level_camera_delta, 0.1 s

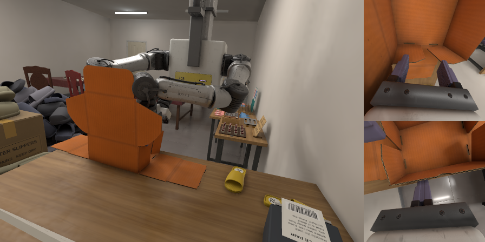R -103 279 727, -24 77 -60, -93 0 37, 0. L -93 242 578, 8 98 16, 38 -18 91, 65. Base. Camera 351, 2 30 95, 100 -8 0

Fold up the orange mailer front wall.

R494496486500500500501 L502506503503500499499 B500500500
